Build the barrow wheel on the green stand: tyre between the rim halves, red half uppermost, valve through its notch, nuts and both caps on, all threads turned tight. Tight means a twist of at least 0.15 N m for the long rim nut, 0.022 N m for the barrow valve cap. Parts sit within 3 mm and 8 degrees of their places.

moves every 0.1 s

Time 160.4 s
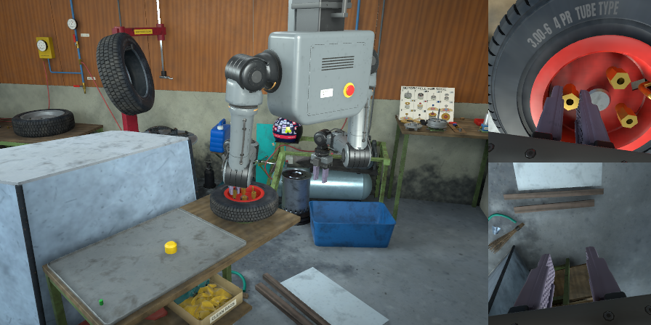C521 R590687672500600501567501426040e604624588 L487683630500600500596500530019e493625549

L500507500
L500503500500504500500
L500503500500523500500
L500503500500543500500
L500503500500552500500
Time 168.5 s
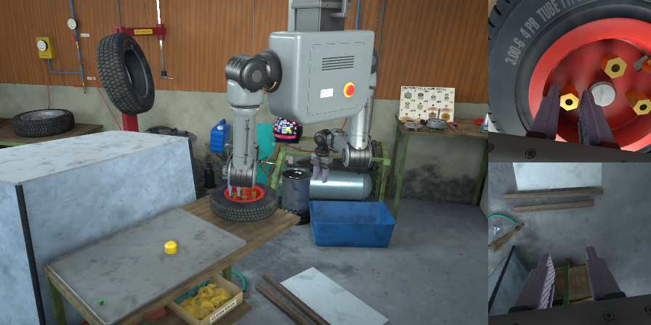C521 R590687672500600501567501426040e604624588 L487685630500600500600500495026e496625549

L499500501
L500500500500500500484
hold
L500500500
hold
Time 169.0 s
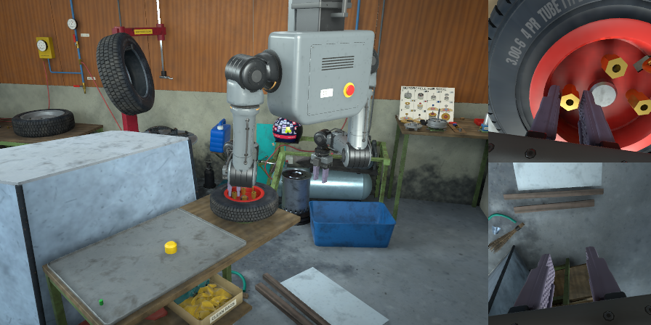C521 R590687672500600501567501426040e604624588 L487685630500600500600500495025e496625549

hold
hold
L500500500500504500500
L500500500500523500500
L500500500500544500500
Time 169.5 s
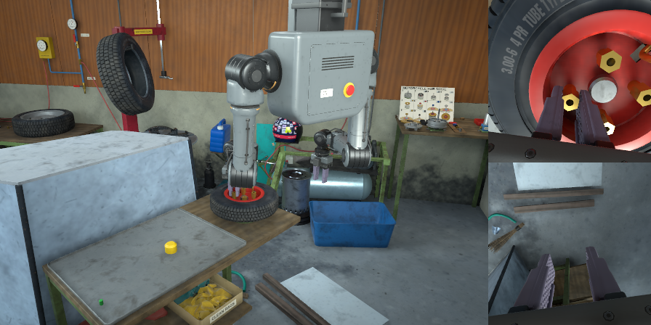C521 R590687672500600501567501426040e604624588 L487685630500600500596500471019e496625548

L500500500500553500500
L500500500500554500500
L501500500500554500500
L501500500500554500500
L501500500500555500500
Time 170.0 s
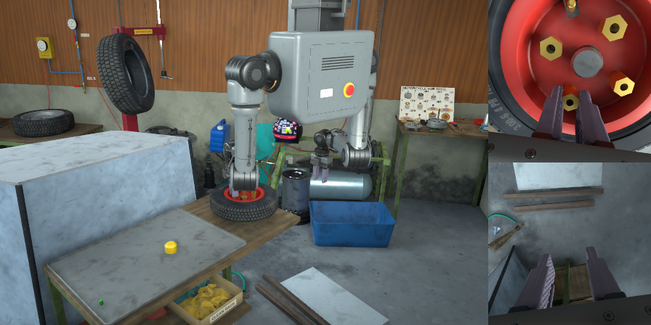C521 R590687672500600501567501426040e604624588 L486685630500600500523500403019e498625543

L501500500500555500500
L501500499500554500500
L501499499500554500500
L501499499500554500500
L501499499500554500500
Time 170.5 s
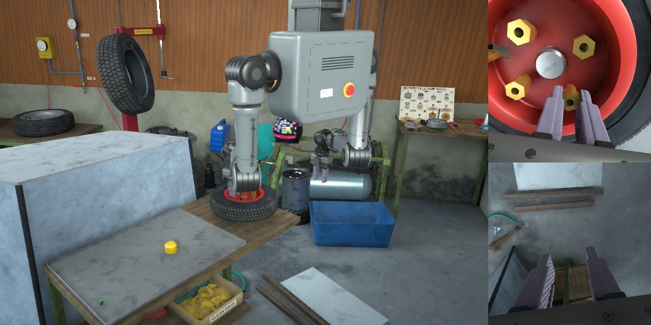C521 R590686672500600501567501426040e604624588 L487685630500600500427500431019e499626541

L501499499500555500500
L501499498500555500500
L500499498500554500500
L500499498500554500500
L500499498500555500500
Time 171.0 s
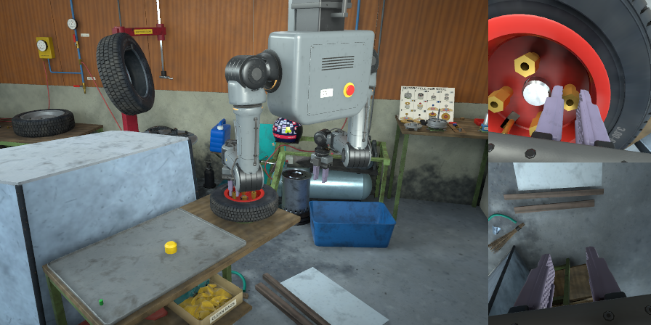C521 R590686672500600501567501426040e604624588 L487685631500600500404500529019e500625542

L500499498500554500500
L500499498500554501500
L499499498500554501500
L499499498500554500500
L499499499500554500500
